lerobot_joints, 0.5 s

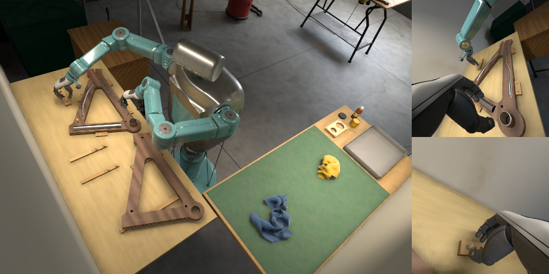R joints 96 67 -104 83 59 -52 60, 577 -499 59, 0 0 -100, 87 -49 0, 27, tips 15 26 125, 21 69 125, 4 68 126. L joints 102 -6 -87 108 60 -77 69, 335 -175 172, 0 1 -100, -65 76 0, 48, tips 15 -15 124, 21 -78 125, 4 -79 125. Torso joints 289. Base. Camera 750 742 1275, -46 -41 -79, -80 58 16
{"right_j1.pos": 96.5, "right_j2.pos": 67.1, "right_j3.pos": -103.8, "right_j4.pos": 83.0, "right_j5.pos": 58.6, "right_j6.pos": -51.9, "right_j7.pos": 60.2, "right_grip.pos": 28, "right_thumb_x.pos": 14.9, "right_thumb_y.pos": 25.8, "right_thumb_z.pos": 124.5, "right_index_x.pos": 21.4, "right_index_y.pos": 68.6, "right_index_z.pos": 125.1, "right_middle_x.pos": 4.1, "right_middle_y.pos": 67.7, "right_middle_z.pos": 125.6, "left_j1.pos": 101.8, "left_j2.pos": -6.4, "left_j3.pos": -86.8, "left_j4.pos": 107.8, "left_j5.pos": 60.3, "left_j6.pos": -77.0, "left_j7.pos": 68.6, "left_grip.pos": 50, "left_thumb_x.pos": 14.9, "left_thumb_y.pos": -14.8, "left_thumb_z.pos": 124.3, "left_index_x.pos": 21.4, "left_index_y.pos": -77.9, "left_index_z.pos": 125.1, "left_middle_x.pos": 3.7, "left_middle_y.pos": -78.5, "left_middle_z.pos": 125.5, "t1.pos": 288.9, "forward.pos": 0.0, "left.pos": 0.0, "turn_left.pos": 0.0}

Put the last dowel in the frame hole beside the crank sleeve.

{"right_j1.pos": 94.3, "right_j2.pos": 66.4, "right_j3.pos": -104.0, "right_j4.pos": 81.9, "right_j5.pos": 57.3, "right_j6.pos": -49.8, "right_j7.pos": 61.7, "right_grip.pos": 10, "right_thumb_x.pos": 15.0, "right_thumb_y.pos": 35.7, "right_thumb_z.pos": 124.5, "right_index_x.pos": 21.4, "right_index_y.pos": 61.0, "right_index_z.pos": 125.2, "right_middle_x.pos": 4.1, "right_middle_y.pos": 56.2, "right_middle_z.pos": 125.7, "left_j1.pos": 101.8, "left_j2.pos": -6.4, "left_j3.pos": -86.8, "left_j4.pos": 107.8, "left_j5.pos": 60.3, "left_j6.pos": -77.0, "left_j7.pos": 68.6, "left_grip.pos": 51, "left_thumb_x.pos": 15.0, "left_thumb_y.pos": -14.9, "left_thumb_z.pos": 124.3, "left_index_x.pos": 21.3, "left_index_y.pos": -77.6, "left_index_z.pos": 125.2, "left_middle_x.pos": 3.7, "left_middle_y.pos": -78.7, "left_middle_z.pos": 125.4, "t1.pos": 288.9, "forward.pos": 0.0, "left.pos": 0.0, "turn_left.pos": 0.0}
